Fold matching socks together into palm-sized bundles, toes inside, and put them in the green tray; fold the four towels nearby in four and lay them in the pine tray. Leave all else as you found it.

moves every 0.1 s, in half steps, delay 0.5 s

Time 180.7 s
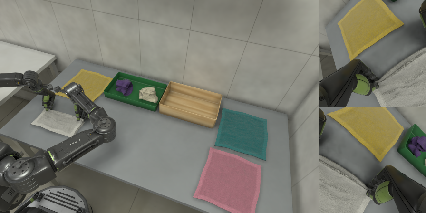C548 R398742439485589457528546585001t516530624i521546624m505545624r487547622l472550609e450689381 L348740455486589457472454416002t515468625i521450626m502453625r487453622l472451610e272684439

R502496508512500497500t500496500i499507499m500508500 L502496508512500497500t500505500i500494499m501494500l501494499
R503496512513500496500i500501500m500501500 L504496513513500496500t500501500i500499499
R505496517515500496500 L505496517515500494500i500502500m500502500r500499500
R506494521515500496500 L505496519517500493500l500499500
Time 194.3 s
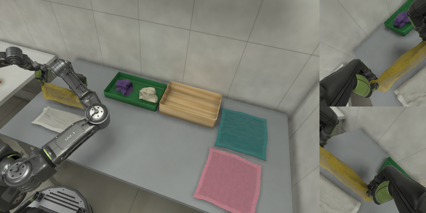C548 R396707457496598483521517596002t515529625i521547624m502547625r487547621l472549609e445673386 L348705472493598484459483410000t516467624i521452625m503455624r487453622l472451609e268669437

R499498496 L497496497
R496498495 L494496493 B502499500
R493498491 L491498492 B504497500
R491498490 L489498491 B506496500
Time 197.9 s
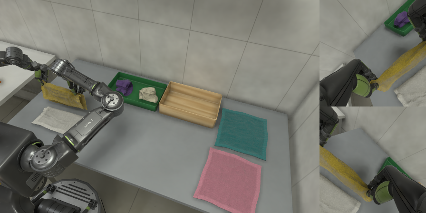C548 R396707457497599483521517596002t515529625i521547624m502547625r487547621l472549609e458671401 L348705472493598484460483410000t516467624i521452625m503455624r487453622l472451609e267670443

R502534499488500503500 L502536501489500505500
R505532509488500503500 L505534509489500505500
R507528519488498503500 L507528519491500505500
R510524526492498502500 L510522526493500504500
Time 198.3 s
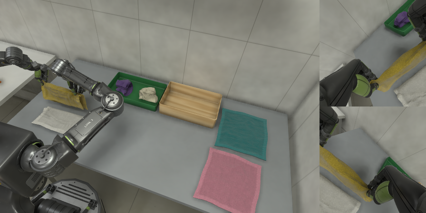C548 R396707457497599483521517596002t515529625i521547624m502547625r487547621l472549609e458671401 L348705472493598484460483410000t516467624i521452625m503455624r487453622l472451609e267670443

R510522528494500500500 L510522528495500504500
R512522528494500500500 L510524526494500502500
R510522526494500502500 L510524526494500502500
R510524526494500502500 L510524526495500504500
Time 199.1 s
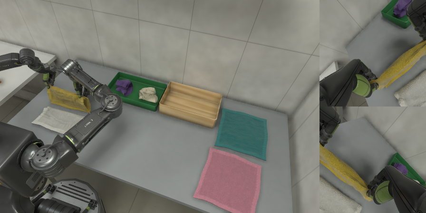C548 R399719463494595469520531593002t515529625i521547624m502546625r487547621l472549609e455678405 L350718479487595472461469413000t516467624i521453625m503455624r487453622l472451609e274675447

R509526524496500501500 L509526524497500503500
R509528524496500501500 L507528523494500502500
R508528523496500501500t504536484 L507528523496500501500
R508528523496500501500 L508528523497500503500
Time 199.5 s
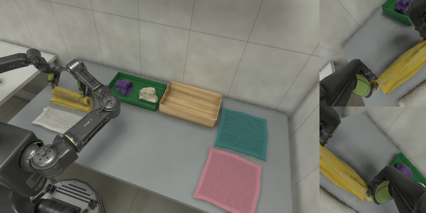C548 R400725469493593465519536591002t515529625i521547624m502546625r487547621l472549609e452681407 L352724485486593468462465415000t516467624i521453625m503455624r487453622l472451609e279677449

R508528523496500501500 L508528521497500503500
R508526523496500501500 L508526523496500501500
R509522524 L507522525496500501500
R510518526498500499500 L510518526497500503500
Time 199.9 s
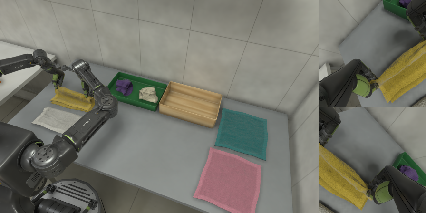C548 R402732475492592461519540590002t515529625i521547624m503546625r487547621l472549609e448684409 L354730491484592464462460416000t516467624i521453625m503455624r487453622l472451609e285680451

R511512524496502499500 L509510524
R508506521 L507506519
R505500511 L503502510500500500500
R502498501
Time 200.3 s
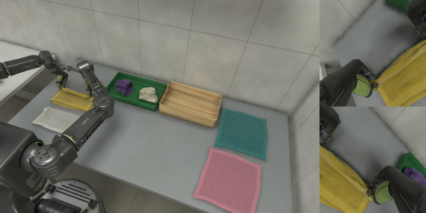C548 R404738480491590458518543588002t515529625i521547624m503546625r487547621l472549609e443687412 L356737496483590461463457418000t516467624i521453625m503456624r487453622l472451609e291683452

hold
hold
hold
hold
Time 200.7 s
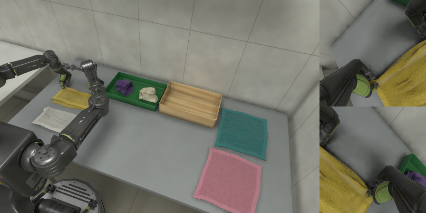C548 R406742486490589455519546587002t515529625i521547624m503546625r487547621l472549609e436688415 L358740502482589459463455419000t516467624i521453625m503456624r487453622l472451609e298685453

R501498498502500499500t503533487i498486493m502494497r500502501l500501500 L500496500502500499500t503470487i498515492m501504497r500498500l500498500
R501496498504500501500t502520494i500500499m501504499r500508501l499507501 L500496500504500499500t501484495i499501499m501494500r500493500l499493501
R501496498506498500500t500503499i500515501m500516501r499519502l499518501e508494500 L500496500506500498500t500501500i500486501m500485502r500483500l499482501
R502494499508498498500t499495500i500518501m500518500r499518500l500519500 L502494499508500498500t500508501i500482500m501480502r500485500l500482500
R502494501510500497500i499517500m502516499r501513500 L502494501509500495500t499510501i500483499m501483500r501491500
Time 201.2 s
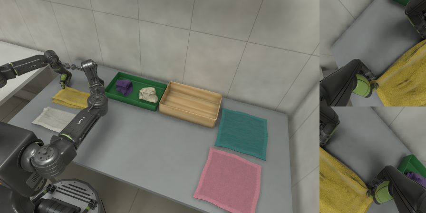C548 R406742486490589456519545587002t515529625i521547624m503546625r487547621l472549609e436688415 L358740502482589459463455419000t516467624i521453625m503456624r487453622l472451609e299685453

R501496504510500499500t499492501i499511500m501509500r501506499l501506499 L503494503509500495500m501489500r500493500l501494499
R502496508510500499500t500497500i500504499m501503500 L505496509511500495500t500503500i500497500m500496500
R505496511512500497500i500499500 L505496511511500495500
R507496517515500496500t500501500 L506496515513500494500
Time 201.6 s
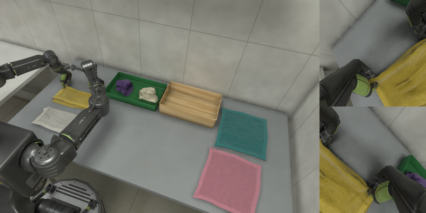C548 R406741487491591459519542589007t516534624i521556626m503556625r486559623l471560610e438688414 L358740503482591462463458417005t516465623i521444626m503446625r487442622l471440610e297685453

R508494521518502497500 L508494521517500493500t500499500i500501500
R508490523518500497500 L509490524519500493500
R509486524518500497500 L507486525517500493500
R510474526520500496500 L509474524516500491500
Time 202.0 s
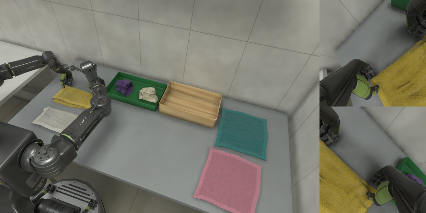C548 R407741489492594466519535592028t515525624i521569625m504568625r487568622l472570609e440687413 L359739505486594469462466414028t515474624i521431625m504432625r487433622l472430609e295685453

R510466522518500497500 L508466523516500491500
R505474511512500497500 L506474513
R502488501504500499500 L502488501504500499500
hold
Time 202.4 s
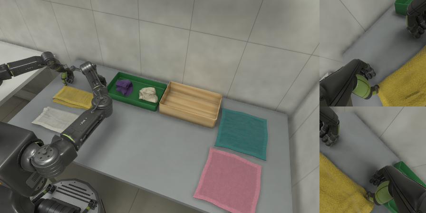C548 R409740494495597478520523595026t515526624i521567626m504567625r487568622l472570609e442687413 L360738511491598480460478411027t515474624i521432625m504432625r487432622l472430609e293685453

L499498498
R499496496t500494500i500506500m500506500r500506500l501506500 L499496498t500507500i500494500m500494500r500493500l500493500
R500476492506494498500t500484500i500516500m500515500r501511500l500515500 L496478493504498499500t500516500i500485500m500485500r500485500l500484500
R501452489510488499500r500512500l501514500 L492458488510496497500r500485500
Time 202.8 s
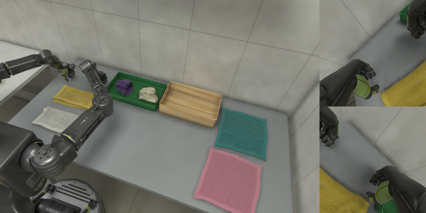C548 R410735499498599488521512597026t515526624i521567626m504567625r487568622l472570609e443686412 L362733515495599488459488409026t515473624i521432625m504432625r487432622l472430609e292684453

R506438484514482498500m500510500r500510500e536476479 L489446482513494494500
R509438479514480498500e539472476 L488444480513494494500
R517448472510476499500l500501500 L488448479510494497500
R526460466506470500500 L487454475506494498500
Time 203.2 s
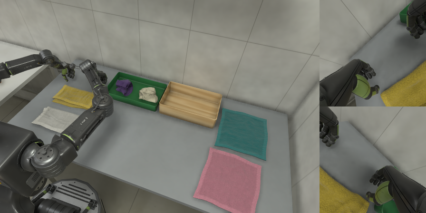C548 R410734499498599488520512597031t515524625i521570626m504570625r487571622l472573610e443686412 L362733515495599489459488409032t515476624i521429625m504429625r487429622l472427609e292684453

R540466457502468501500 L487456475
R554470447500466500500 L486456473500496500500
R567474442500468500500 L485462471500494500500
R574480437500470500500 L487466470500496500500
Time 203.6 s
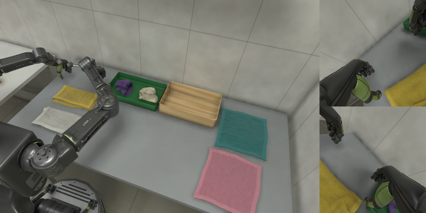C548 R412722496500600498507502600057t515511624i521583626m504583625r487583622l473585609e450681408 L359722512499600498463498407057t515489624i521418625m504417625r487417622l472415609e285679451

R578484438500472500500 L488474472500496500500
R579486440500474500500 L489478476
R577490441500478500500e539504441 L490484478498496501500
R571494444498480501500e532502443 L490488478
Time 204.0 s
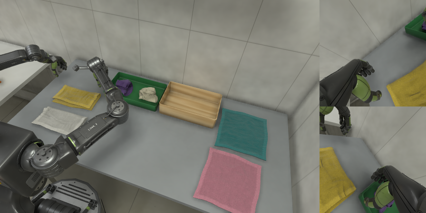C548 R422715486500600500482500598058t515510624i521583626m504583625r487583622l473585609e462680398 L356713507500600500467500406057t515489624i521418625m504417625r487416622l472414609e280675449

R567494450498482501500e526502451 L492492479500498500500
R562494453500484500500 L493494481500498500500
R555494459500486500500 L494494485
R548498463499490498500 L494498487500498500500
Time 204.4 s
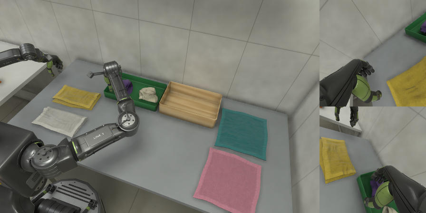C548 R439712473500600501462499593058t515510624i521583626m504583625r487583622l473585609e474682384 L354707501500600501469501405057t515489624i521418625m504417625r487416622l472414609e276673448

R529498477499494498500 L496498493
hold
hold
hold
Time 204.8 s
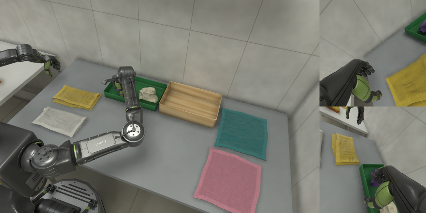C548 R453711463500600501451499587058t515510624i521583626m504583625r487583622l473585609e481683372 L352706497500600500471500404057t515489624i521418625m504417625r487416622l472414609e274672447

hold
hold
R498496499
hold
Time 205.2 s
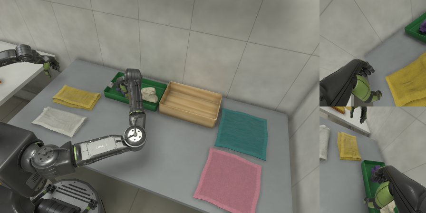C548 R459711459500600500447500585058t515510624i521583626m504583625r487583622l473585609e482684368 L352706496500600500472500404057t515489624i521418625m504417625r487416622l472414609e273672446

hold
R498498499
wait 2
L501498496499500498500
L508500491496500495500e502494499
L519502486492500488500e502494499
L529504479488498480500e502502501
L540504472485496475500e505504503
L550504463479496469500e507506504
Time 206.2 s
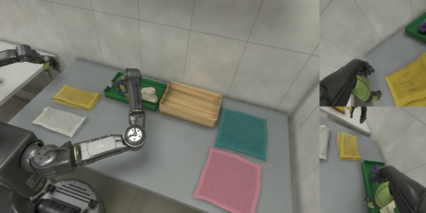C548 R458711459500600500447500585058t515510624i521583626m504583625r487583622l473585609e482684368 L352706496500600500472500404057t515489624i521418625m504417625r487416622l472414609e273672446

L560502456473494464500e507508504
L567496450465492458500e510510506
L571490442458488454500e510512506
L574480437453484451500e510512506
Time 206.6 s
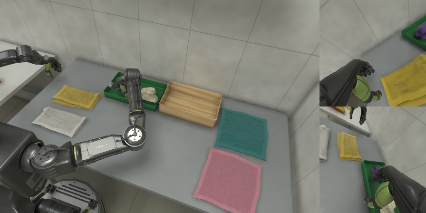C548 R458711459500600500447500585058t515510624i521583626m504583625r487583622l473585609e482684368 L356707493509599495472497404057t515489624i521418625m504417625r487416622l472414609e273671446

L575470435444482449500e510512506
L575458435435480446500e510514506
L572448438426476446500e507514504
L565436444416474447500e507516504
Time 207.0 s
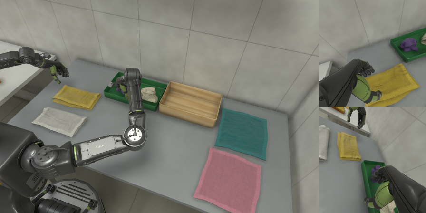C548 R458711459500600500447500585058t515510624i521583626m504583625r487583622l473585609e482684368 L370707483535591476474484405057t515489624i521418625m504417625r487416622l472414609e274673447

L558426456406470448500e510522506
L549422474398468450500e507520504
L539424491391468452500e512520505
Re501500502 L529430508382470457500e512522505
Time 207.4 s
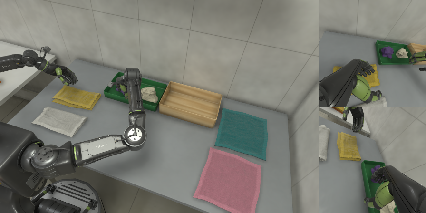C548 R458711459500600500447500585058t515510624i521583626m504583625r487583622l473585609e482684368 L389700468568554451475455414057t515489624i521418625m504417625r487416622l472414609e276675448

Re502500501 L520440527374470459500e512522505
L511460545369470463500
L503482555365470466500
L497504561362470467500
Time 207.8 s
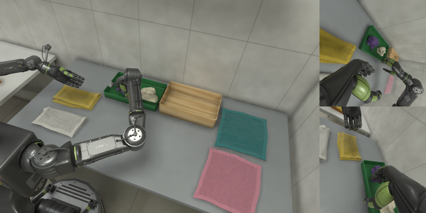C548 R458711459500600500447500585058t515510624i521583626m504583625r487583622l473585609e482684368 L403682459588488454465419454057t515489624i521418625m504417625r487416622l472414609e278679449

L492514560363468466500
L491516548370470466500
L491514534380470466500e518496505
L488520524386468466500e518490505
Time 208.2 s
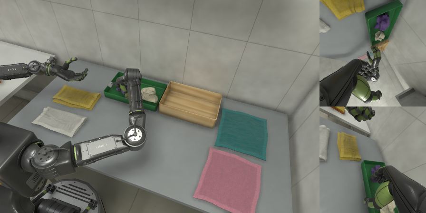C548 R458711459500600500447500585058t515510624i521583626m504583625r487583622l473585609e482684368 L408668467581442512441422524057t515489624i521418625m504417625r487416622l472414609e281683450

L487528512388468465500e520492505
L485538500391466467500e518492505
L483546490398464469500e518492505
L480548481405462473500e520492505
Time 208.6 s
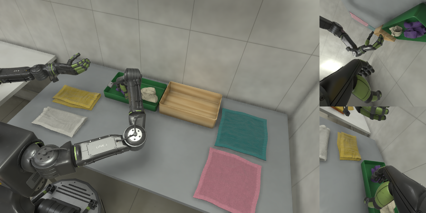C548 R458711459500600500447500585058t515510624i521583626m504583625r487583622l473585609e482684368 L407671482559474577419488558057t515489624i521418625m504417625r487416622l472414609e284686451

Re502496499 L478540473412460475500e518486503
Re501498502 L477538465419458479500e520486503
L474534462429456483500e520488503
L472530460436456487500e515484502
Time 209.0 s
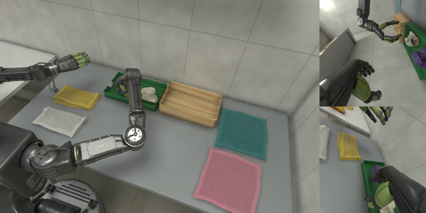C548 R458711459500600500447500585058t515510624i521583626m504583625r487583622l473585609e482684368 L404680486539535585414547520057t515489624i521418625m504417625r487416622l472414609e288684452

L471524458443458489500e517484501
L470522459450458493500e517486501
L468520461457458496500e519486501
L468518461464460498500e513486501
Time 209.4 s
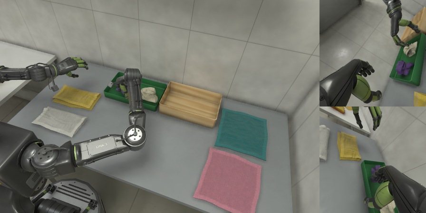C548 R458711459500600500447500585058t515510624i521583626m504583625r487583622l473585609e482683368 L399692479529578555427555459057t515489624i521418625m504417625r487416622l472414609e292682452

L469510465471464500500
L468510469476468503500
L471506473480472502500
L474506476482476503500e506490500
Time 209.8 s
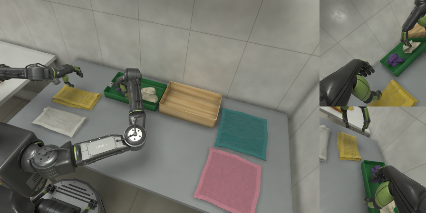C548 R458711459500600500447500585058t515510624i521583626m504583625r487583622l473585609e482683368 L393699470524594524451533419057t515489624i521418625m504417625r487416622l472414609e295679453

L477504479487480504500
L481500483492484502500
L486500487494488502500
L490498493496492501500
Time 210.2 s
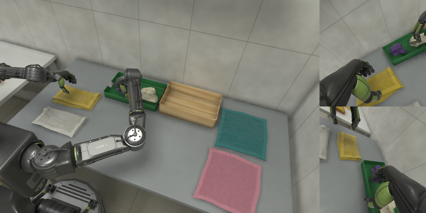C548 R458711459500600500447500585058t515510624i521583626m504583625r487583622l473585609e482684368 L387703461520598508476512404057t515489624i521418625m504417625r487416622l472414609e298677453

hold
L498498499
hold
hold
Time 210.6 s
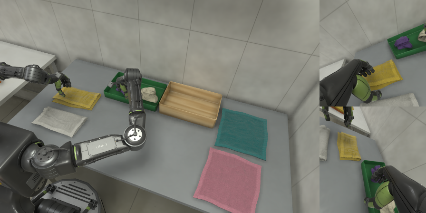C548 R458711459500600500447500585058t515510624i521583626m504583625r487583622l473585609e482683368 L382705457518598500492502400057t515489624i521418625m504417625r487416622l472414609e299676453

hold
hold
hold
L496498499
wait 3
B499499503
B497495511
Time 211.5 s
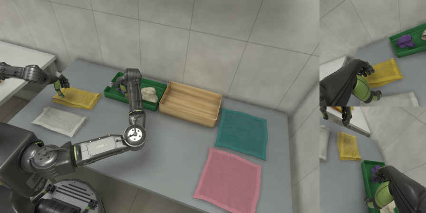C548 R458711459500600500447500585058t515510624i521583626m504583625r487583622l473585609e482683368 L381705456518598499496500400057t515489624i521418625m504417625r487416622l472414609e299675453

B494489522
B491483532
B489478542
B486473551
B484469559
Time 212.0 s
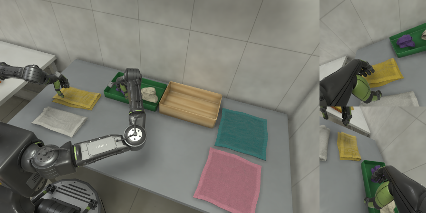C548 R458711459500600500447500585058t515510624i521583626m504583625r487583622l473585609e482683368 L380705456518598499496500400057t515489624i521418625m504417625r487416622l472414609e299675452

B483466566
B483464571
B481461575
B481460578
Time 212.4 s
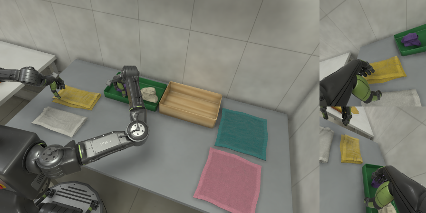C548 R453711463500600500439500580058t515510624i521583626m504583625r487583622l473585609e485683375 L375705453518598501505500400057t515489624i521418625m504417625r487416622l472414609e295675442

B481459579
B481459578
B481461576
B482463572
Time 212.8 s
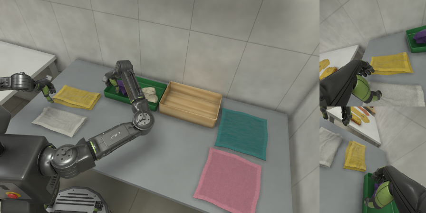C548 R440711469500600500425500566058t515510624i521583626m504583625r487583622l473585609e490683389 L367705444517598504524500403057t515489624i521418625m504417625r487416622l472414609e290675418

B482465568
B484468561
B486473554
B488477546
